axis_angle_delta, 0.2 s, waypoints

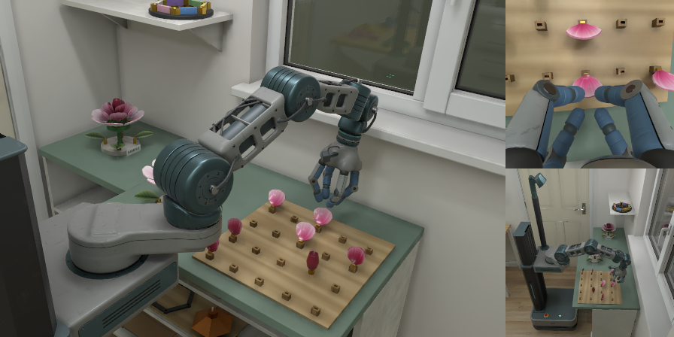R 629 -184 98, -20 10 -98, 73 68 -8, 27, tips 0 -23 158, 23 0 158, 0 23 158, -23 0 158. Base. Camera -416 -664 771, 73 51 -47, 59 -81 4

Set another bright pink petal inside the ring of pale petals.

position: 0.0 0.0 -1.1; rotation: 0.00 1.00 0.00 4.2; thumb: 0.0 0.0 0.0; index: 0.0 0.0 -0.1; middle: 0.0 0.0 0.0; ring: 0.0 0.0 0.0
base: 0.0 0.0 0.0
